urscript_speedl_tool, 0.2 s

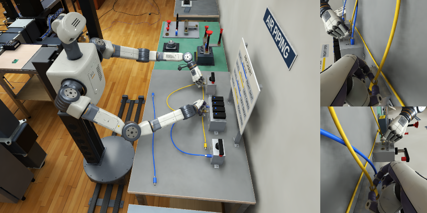R 246 1006 881, 71 70 6, 6 -14 99, 3, tips 18 32 107, 19 57 109, 6 45 63, -10 43 56, -22 42 51. L 272 1008 1145, 70 71 -5, 17 -9 98, 4, tips 19 -31 106, 19 -56 108, 6 -45 62, -10 -43 56, -22 -42 51. Base. Camera 1895, -3 73 68, 100 4 0

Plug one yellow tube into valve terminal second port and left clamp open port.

speedl(in_tool([-0.018, -0.002, 0.019, 0.00, 0.00, 0.00]), a=5) # right
rq_move(255) # right
set_thumb([0.000, 0.000, 0.000]) # right
set_index([0.000, 0.000, 0.000]) # right
set_middle([0.000, 0.000, 0.000]) # right
set_ring([0.000, 0.000, 0.000]) # right
set_little([0.000, 0.000, 0.000]) # right
speedl(in_tool([-0.024, 0.006, 0.015, 0.00, 0.00, 0.00]), a=5) # left
rq_move(255) # left
set_thumb([0.000, 0.000, 0.000]) # left
set_index([0.000, 0.000, 0.000]) # left
set_middle([0.000, 0.000, 0.000]) # left
set_ring([0.000, 0.000, 0.000]) # left
set_little([0.000, 0.000, 0.000]) # left
set_base([0.000, 0.000, 0.00])
